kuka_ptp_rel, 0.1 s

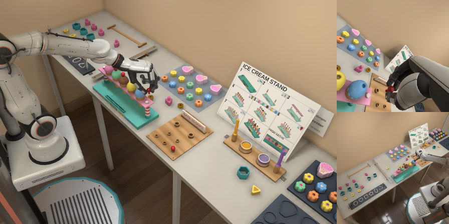R joints -19 -12 133 -76 39 57, 554 43 219, 17 -32 -93, 98 -4 19, 13, tips 21 49 176, 34 84 178, 9 82 178, -14 59 84, -31 58 77. Torso joints 482. Base. Camera 152 -1036 1204, 30 64 -70, 90 -43 0

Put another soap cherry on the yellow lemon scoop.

PTP_REL {A1 -3.92, A2 -0.65, A3 0.53, A4 -1.97, A5 2.30, A6 1.87}
GRIP(0.0)
